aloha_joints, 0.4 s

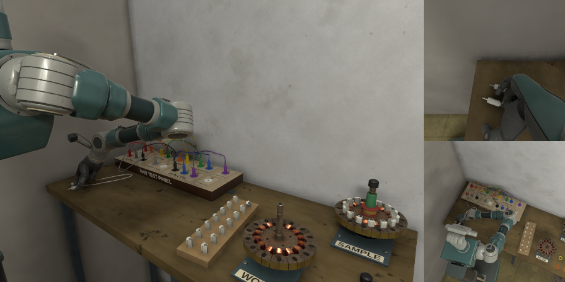R joints 69 14 -107 103 70 -35 44, 298 199 16, -52 13 -85, 47 87 -16, 40, tips 15 8 117, 15 84 118, 6 43 74, -10 40 66, -21 39 59. Torso joints 759. Base. Camera -244 -690 439, 84 47 -28, 48 -88 -3
[1.206, 0.242, -1.868, 1.798, 1.227, -0.615, 0.760, 0.42, 0.015, 0.008, 0.117, 0.015, 0.084, 0.118, 0.006, 0.043, 0.074, -0.010, 0.040, 0.066, -0.021, 0.039, 0.059, 0.759, 0.000, 0.000, 0.000]

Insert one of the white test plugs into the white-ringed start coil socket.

[1.220, 0.162, -1.864, 1.693, 1.309, -0.608, 0.705, 0.43, 0.016, 0.008, 0.118, 0.015, 0.087, 0.119, 0.006, 0.044, 0.075, -0.010, 0.040, 0.067, -0.021, 0.039, 0.059, 0.758, 0.000, 0.000, 0.000]
